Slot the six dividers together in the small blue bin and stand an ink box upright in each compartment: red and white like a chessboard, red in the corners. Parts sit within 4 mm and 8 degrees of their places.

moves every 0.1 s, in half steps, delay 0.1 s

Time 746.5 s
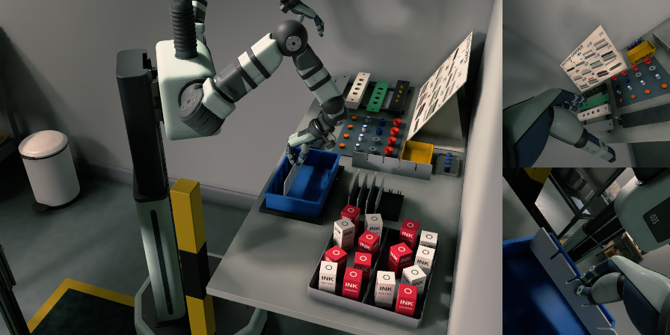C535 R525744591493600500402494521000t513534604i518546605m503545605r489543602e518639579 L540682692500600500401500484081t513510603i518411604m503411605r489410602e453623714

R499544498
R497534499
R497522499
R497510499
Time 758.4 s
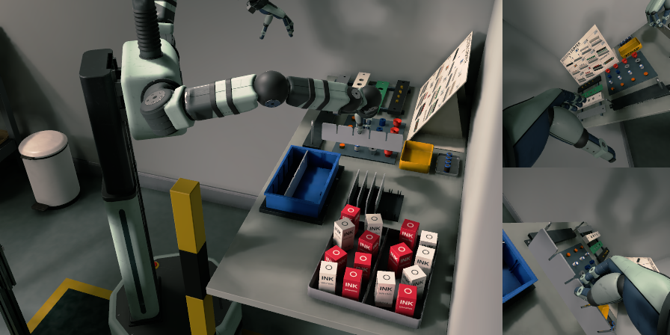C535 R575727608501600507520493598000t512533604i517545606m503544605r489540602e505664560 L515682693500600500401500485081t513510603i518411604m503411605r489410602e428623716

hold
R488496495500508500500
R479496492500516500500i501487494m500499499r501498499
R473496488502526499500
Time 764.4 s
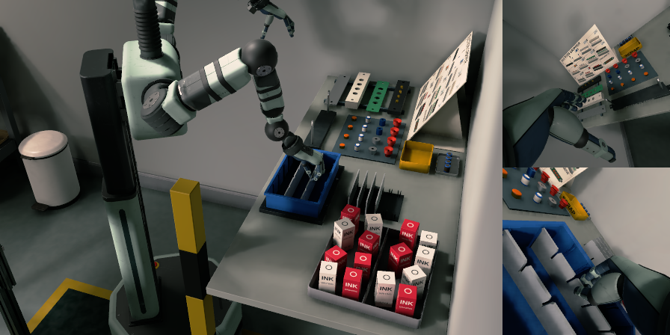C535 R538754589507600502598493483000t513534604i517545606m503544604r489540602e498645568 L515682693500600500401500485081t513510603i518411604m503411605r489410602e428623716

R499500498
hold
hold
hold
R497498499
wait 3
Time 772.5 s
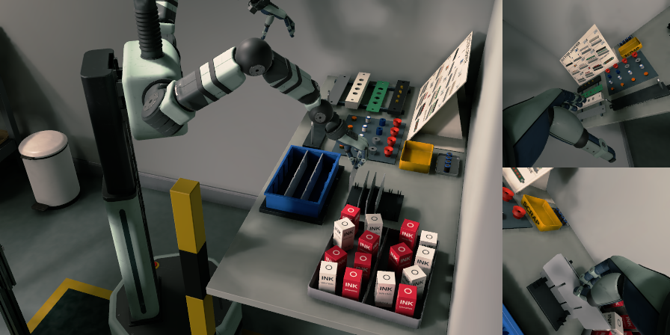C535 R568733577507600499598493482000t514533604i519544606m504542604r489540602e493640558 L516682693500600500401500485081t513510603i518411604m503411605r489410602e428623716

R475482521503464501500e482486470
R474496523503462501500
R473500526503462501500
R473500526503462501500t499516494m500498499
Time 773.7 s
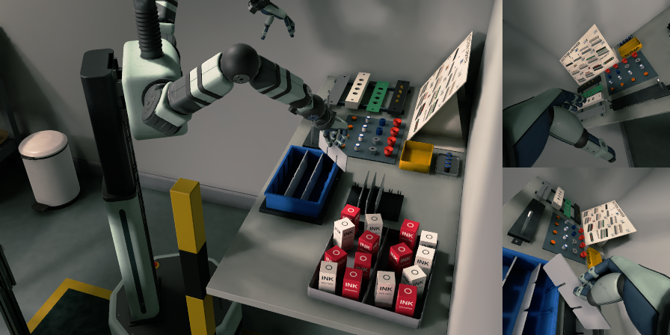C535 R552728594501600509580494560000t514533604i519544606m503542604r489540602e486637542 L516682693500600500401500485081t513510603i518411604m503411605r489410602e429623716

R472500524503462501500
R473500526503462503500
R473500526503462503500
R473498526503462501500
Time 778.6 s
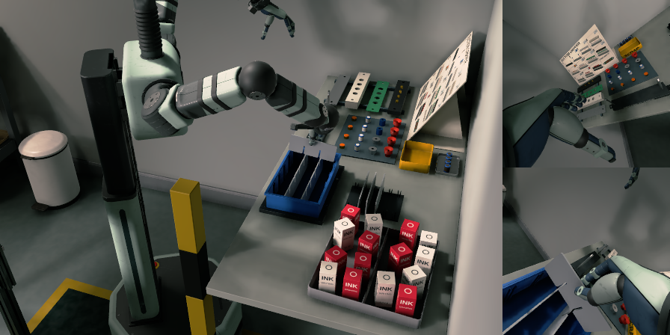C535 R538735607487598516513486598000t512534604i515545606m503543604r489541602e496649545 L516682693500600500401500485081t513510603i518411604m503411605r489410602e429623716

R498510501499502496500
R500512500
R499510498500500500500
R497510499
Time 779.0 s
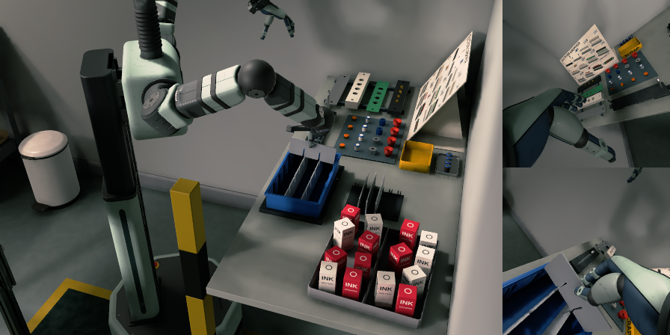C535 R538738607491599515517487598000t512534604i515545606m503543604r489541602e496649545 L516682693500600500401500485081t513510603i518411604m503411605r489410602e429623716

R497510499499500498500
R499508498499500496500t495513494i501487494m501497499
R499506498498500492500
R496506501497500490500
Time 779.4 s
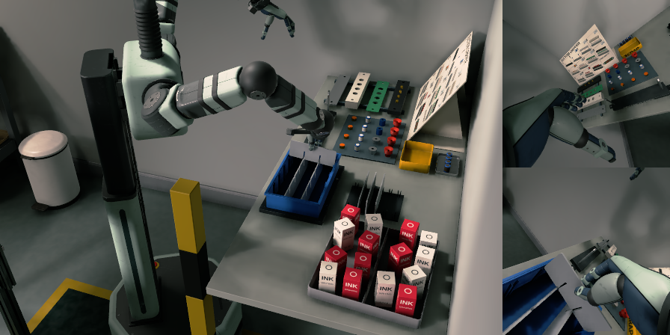C535 R538740607492599514517488598000t512534604i515545606m503543604r489541602e497650546 L516682693500600500401500485081t513510603i518411604m503411605r489410602e429623716

R494508502497500490500
R494510500497500490500
R496508499497500490500
hold
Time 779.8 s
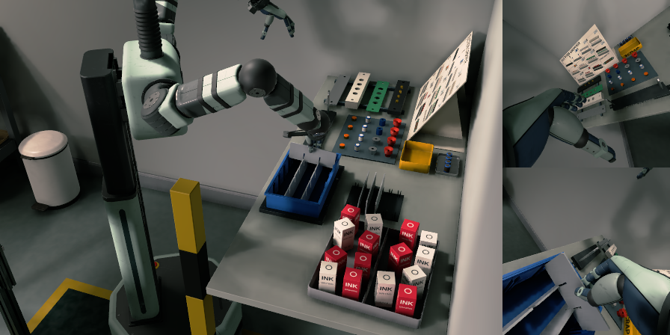C535 R538742607497599512516488598000t511533604i514544605m504543605r489541602e496649547 L516682693500600500401500485081t513510603i518411604m503411605r489410602e429623716

R497500499
hold
hold
R496510501496500495500
R495522504493500492500
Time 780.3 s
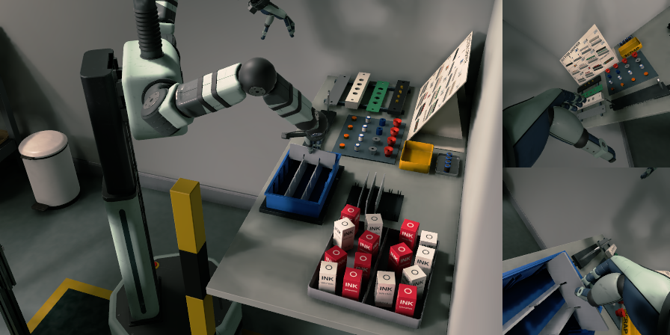C535 R538743607501599511516489598000t511533604i514544605m504543605r489541602e496648547 L516682693500600500401500485081t513510603i518411604m503411605r489410602e429623716

R495532504493500490500
R494536502493500492500
R497536499496502495500
R497532499
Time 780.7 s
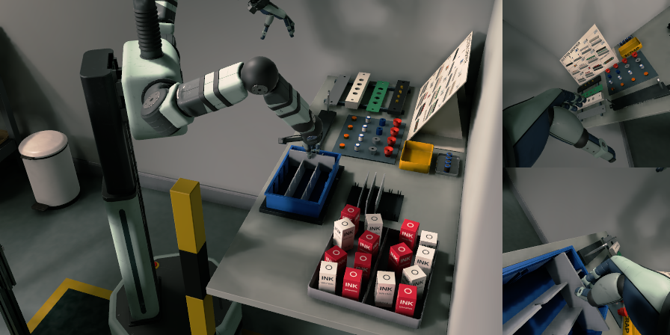C535 R537749608507600506515493599000t511533604i514544605m504543605r489540602e498650551 L516682693500600500401500485081t513510603i518411604m503411605r489410602e429623716

R497524499
R498514501
R498506501
R497502499t497514494i502488495
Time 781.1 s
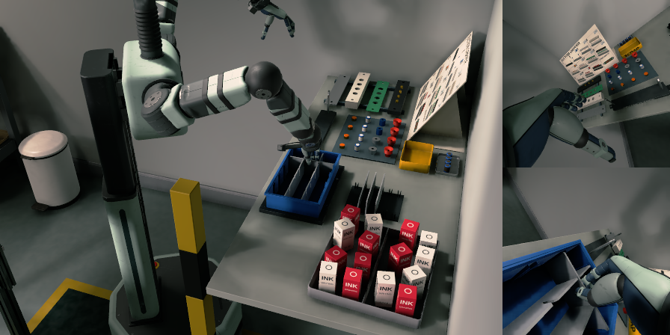C535 R537755608508600505516494599000t511533604i514544605m504543605r489540602e500653552 L516682693500600500401500485081t513510603i518411604m503411605r489410602e429623716

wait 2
Rt499507498i501494498m500498499r500499500
R497502499t499500500i499500500m499500500r500501500
Rt500499500i499500500m500501500
Ri499501500
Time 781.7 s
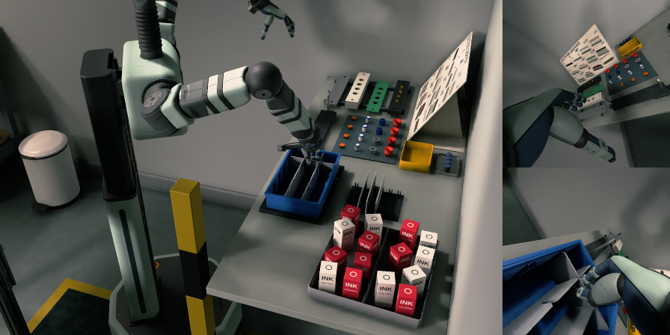C535 R537755608508600505516494599000t511532604i516545606m503543605r489541603e500653552 L516682693500600500401500485081t513510603i518411604m503411605r489410602e429623716

Rt500500499i499501500m500502500r500501500
Rt500499500m500502500r500502500
Rt500497500i499503499m500504500r500504500
Ri499503499
Rr500503500
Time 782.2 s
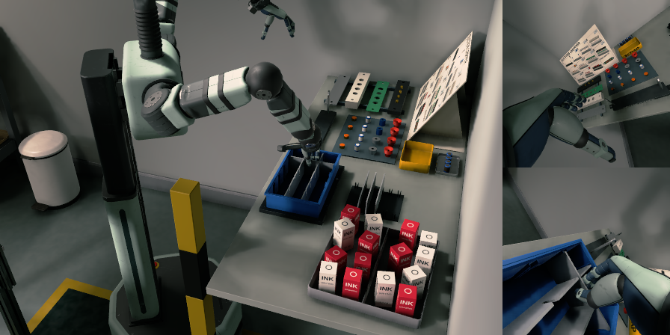C535 R537755608508600505516494599003t511530604i515547606m503546605r489543602e500653552 L516682693500600500401500485081t513510603i518411604m503411605r489410602e429623716

Ri501503500m500503500r500505500
Rt501500500i502502500r500506500
hold
Ri502501500
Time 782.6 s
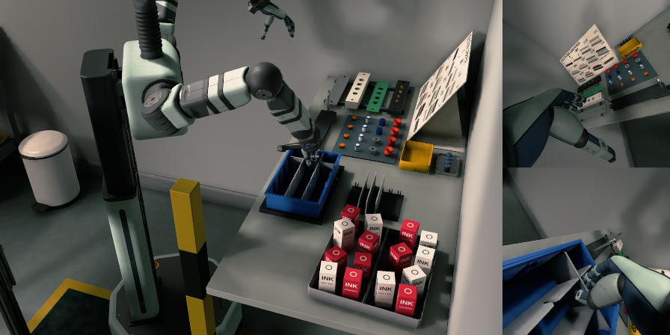C535 R537755608508600505516494599009t511528604i515550605m504550605r489548602e500653552 L516682693500600500401500485081t513510603i518411604m503411605r489410602e429623716

Rm500501501
R497486499
R497466499
R497448499
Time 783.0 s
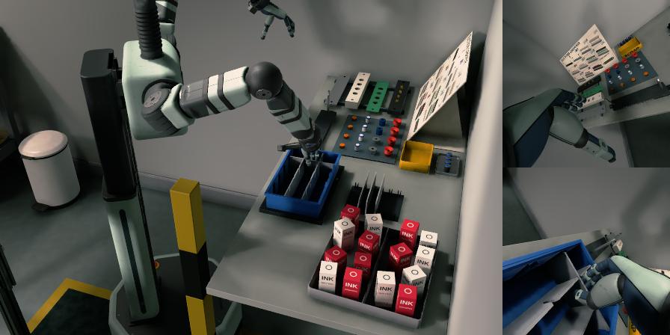C535 R537755608508600505516494599010t512528604i517551605m504551605r489551602e500653552 L516682693500600500401500485081t513510603i518411604m503411605r489410602e429623716

R497438499
R503438497500504500500
R511444490500512500500
R522460483500520500500
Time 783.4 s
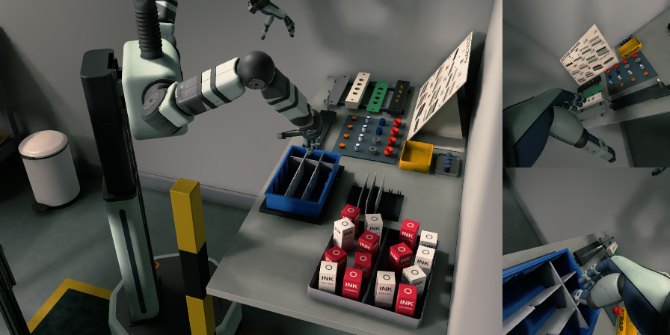C535 R537744608508600505516493598010t512528604i517551605m504551606r489551602e495644550 L516682693500600500401500485081t513510603i518411604m503411605r489410602e428623716

R530480476502530499500
R536494469502536499500
R536500469503536501500e501510483
R539498471503536501500
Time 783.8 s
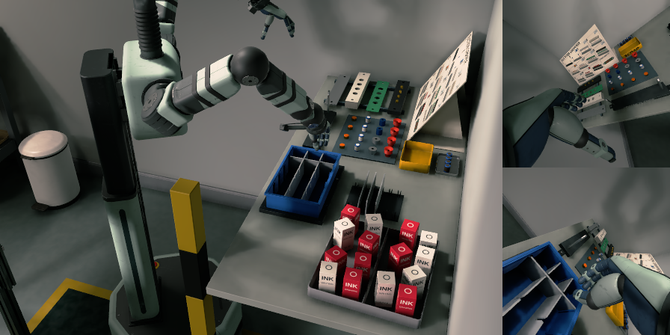C535 R544737603509600505537493593010t512528604i517551605m504551606r489551602e492641547 L516682693500600500401500485081t513510603i518411604m503411605r489410602e429623716

R537498471502536499500
R537498471500536500500
R536498469501538502500
R537498471503538501500
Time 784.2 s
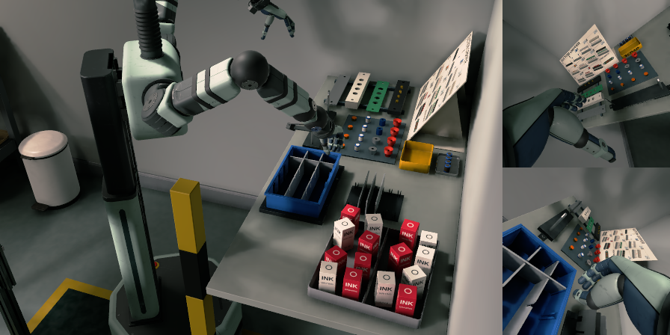C535 R552737596509600504560492579010t512528604i517551605m504551606r489551602e492643545 L516682693500600500401500485081t513510603i518411604m503411605r489410602e429623716

R537498471502536499500
R537498471500536500500
R537498471500538500500
R537498471502536499500
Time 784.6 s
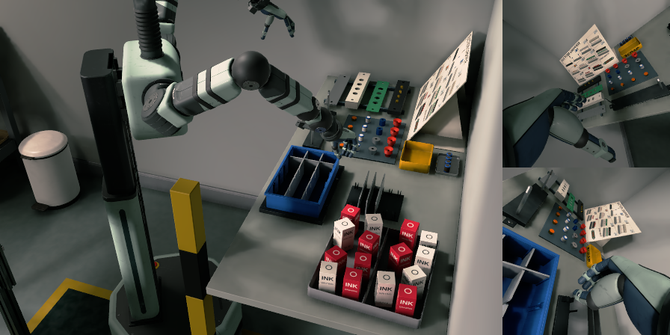C535 R561737589509600502580492559010t512528604i517551605m504551606r489551602e492643546 L516682693500600500401500485081t513510603i518411604m503411605r489410602e429623716

R537498471502536499500
R537500471503536501500
R537498471502538499500
R536498469500538500500
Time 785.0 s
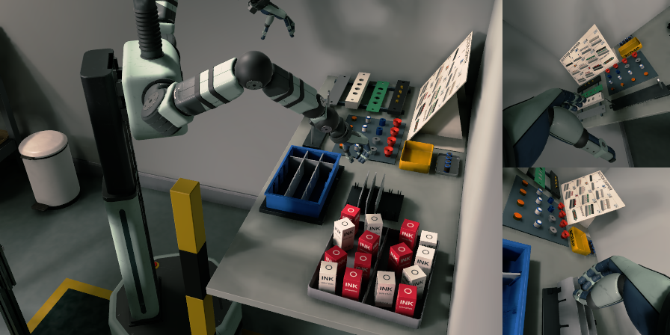C535 R568737584509600501592492538010t512528604i517551605m504551606r489551602e494645548 L516682693500600500401500485081t513510603i518411604m503411605r489410602e429623716

R536498469501536502500
R537498471503536501500
R537500471502538499500
R537502471500536500500
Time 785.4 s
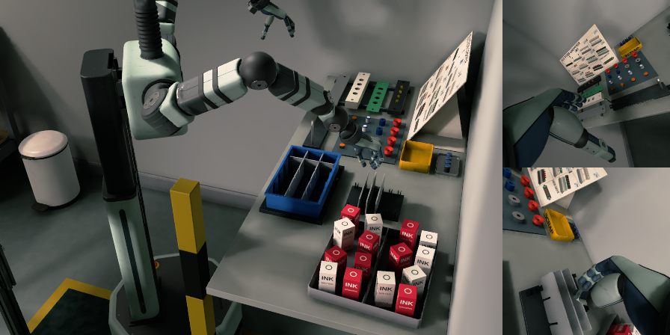C535 R578737577508600500599492508010t512528604i517551605m504551606r489551602e497647552 L516682693500600500401500485081t513510603i518411604m503411605r489410602e429623716

R535510472500534500500
R527520479502528499500
R515532487500516500500
R504530492500506500500
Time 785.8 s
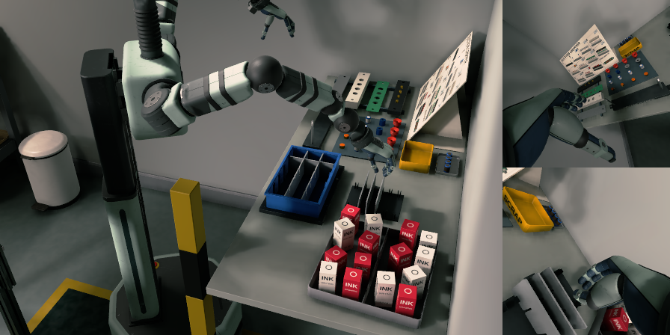C535 R585738571507600499599493485010t512528604i517551605m504551606r489551602e501653558 L516682693500600500401500485081t513510603i518411604m503411605r489410602e428623716

R499516496
hold
hold
hold
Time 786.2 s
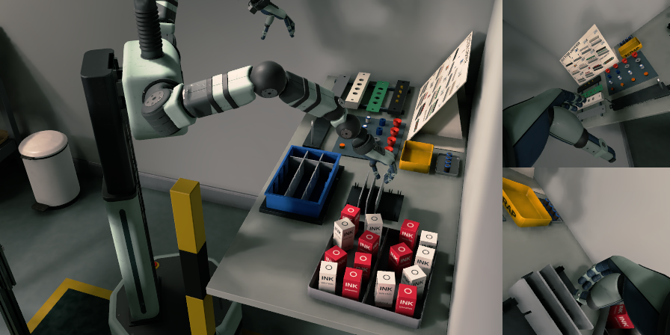C535 R586744570507600499598493481010t512528604i517551605m504551606r489551602e503656559 L516682693500600500401500485081t513510603i518411604m503411605r489410602e428623716

hold
R497512499
R497524497
R497532497
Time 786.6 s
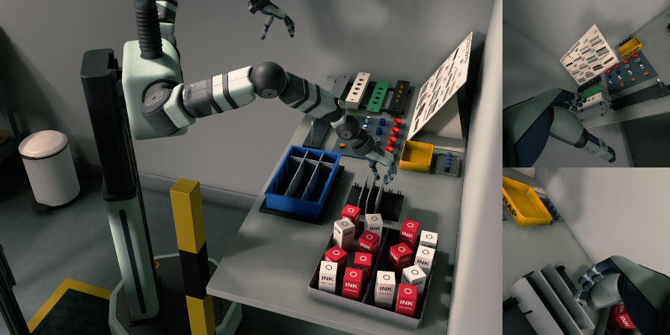C535 R586745570507600499598493481010t512528604i517551605m504551606r489551602e503656559 L516682693500600500401500485081t513510603i518411604m503411605r489410602e428623716

R497530499
R497530499
R497524499
R497514499
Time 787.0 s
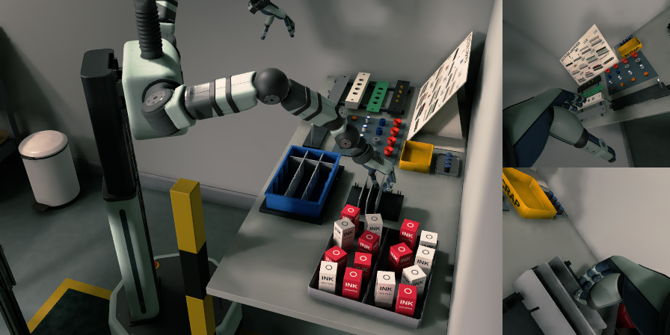C535 R586752569507600499598493481010t512528604i517551605m504551606r489551602e504661559 L516682693500600500401500485081t513510603i518411604m503411605r489410602e428623716

hold
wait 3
Rm500498500r500498500
Rt500504501i501496501m500494500r500494500
hold
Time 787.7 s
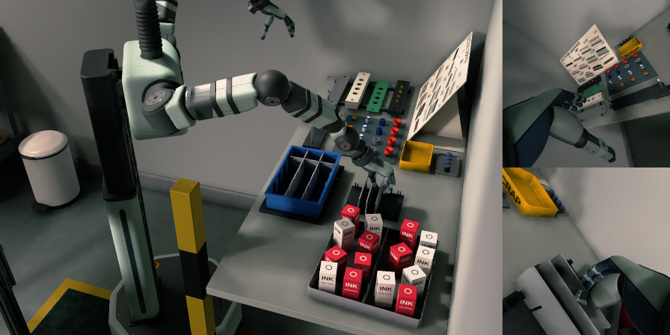C535 R586753569507600499598493481010t512528604i517551605m504551606r489551602e505662559 L516682693500600500401500485081t513510603i518411604m503411605r489410602e428623716

Rt500504500i500495500m500494499r500494500
Rt500506499i500493499m500495499r500495500
Rt501505498i500496498m500498499
Rt501511496i500494498m500498499r500496500
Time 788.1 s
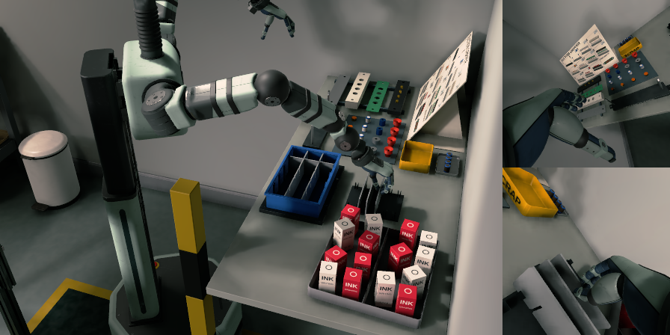C535 R586753569507600499598493481001t512532605i518547606m503544605r489544603e505662559 L516682693500600500401500485081t513510603i518411604m503411605r489410602e428623716

Rt502517493i499491496m500496498
Rt502517493m500496498
Ri499490496r501496498
hold
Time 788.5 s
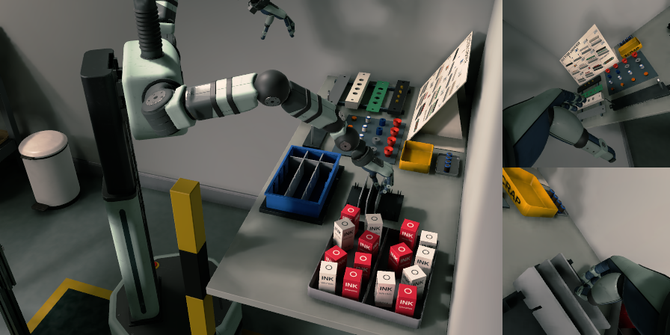C535 R586753569507600499598493481000t513534604i518546605m503544605r489541603e505662559 L516682693500600500401500485081t513510603i518411604m503411605r489410602e428623716

hold
Rt501516494
hold
R498496501
R497484499
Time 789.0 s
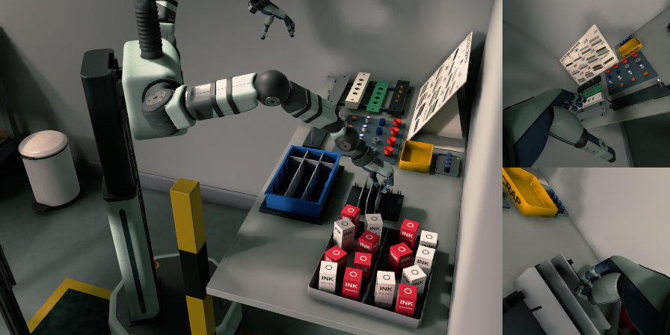C535 R586753569507600499598493481000t513534604i518546605m503544605r489541603e505662559 L516682693500600500401500485081t513510603i518411604m503411605r489410602e428623716

R497468499
R497454499
R497444499e489472493
R497424499e485462492
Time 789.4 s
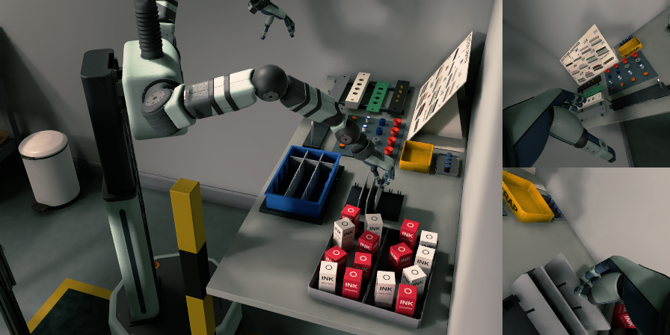C535 R586746569508600499598492481000t513534604i518546605m503544605r489541602e504658559 L516682693500600500401500485081t513510603i518411604m503411605r489410602e428623716

R496410499500498500500e479454492
R483418506500488500500
R468444512501476502500
R459470517503466501500
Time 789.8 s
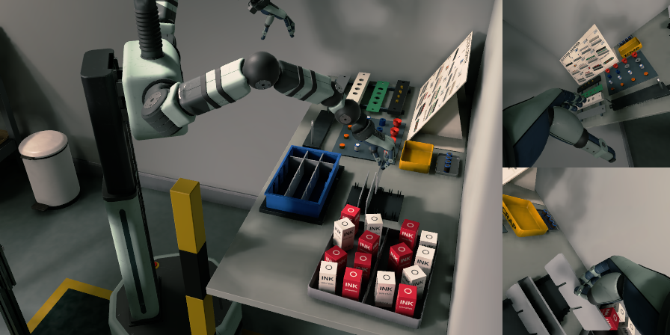C535 R584730570507600500599493487000t513534604i518546605m503544605r489541602e498648556 L516682693499600500401499485081t513510603i518411604m503411605r489410602e428623716

R456490518503462501500
R454498519503462501500
R454500519503462501500
R452500522503462501500
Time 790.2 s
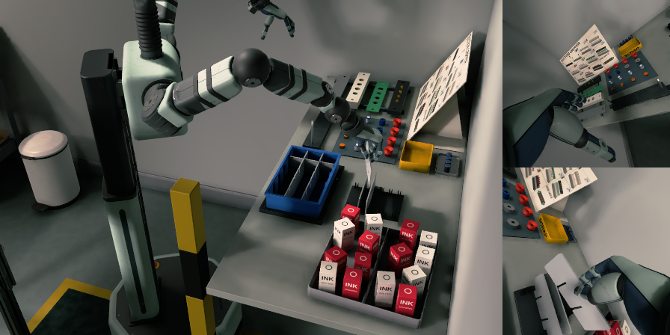C535 R575728575506600503599494514000t513534604i518546605m503544605r489541602e493642548 L516682693500600500401500485081t513510603i518411604m503411605r489410602e428623716

R452498522503462501500t500515494m501496498r501496498
R452498522505462503500
R452500520503462503500
R454500519503462501500
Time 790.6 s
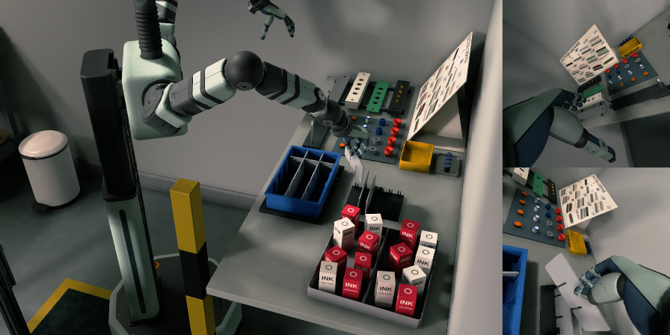C535 R565728580503600507591494541000t513534604i518546605m504543605r489540602e489641541 L516682693500600500401500485081t513510603i518411604m503411605r489410602e428623716

R454498521503460501500
R454498521503460501500
R454500521503462503500
R452500522503462503500
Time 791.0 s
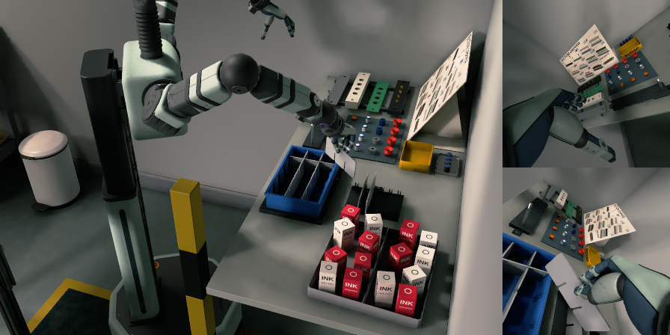C535 R555728584500600509575494566000t513534604i518546605m504543605r489540602e486641537 L516682693500600500401500485081t513510603i518411604m503411605r489410602e429623716

R452498522503462501500
R452498522504462501500
R454500521504462501500
R454500521503462503500
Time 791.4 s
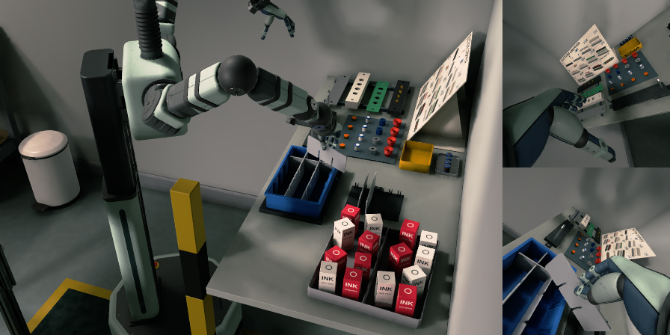C535 R545728589496599511553492584000t513534604i518546605m504543605r489540602e485641535 L516682693500600500401500485081t513510603i518411604m503411605r489410602e429623716

R452500522501462504500
R454502521503462501500
R457510518503466501500
R472524511503478501500
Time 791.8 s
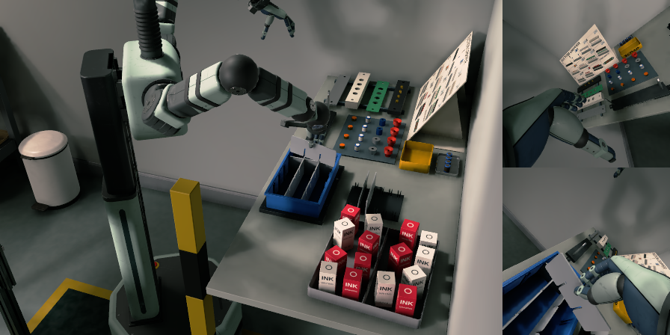C535 R536729594492599511528491596000t513534604i518546605m504543605r489540602e485641536 L516682693500600500401500485081t513510603i518411604m503411605r489410602e429623716

R487534506
R496526501500498500500
hold
hold
